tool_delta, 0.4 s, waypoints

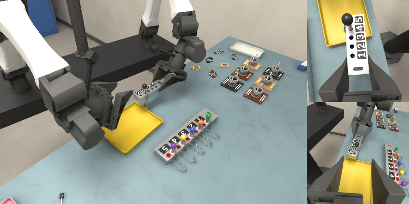R -75 379 466, 55 43 71, 81 -5 -59, 60. L 33 473 603, -39 86 -32, -65 0 76, 40. Camera 565, 3 68 74, 100 -4 0

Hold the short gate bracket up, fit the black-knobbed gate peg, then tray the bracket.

R493498516500500500501 L541487515492500514490
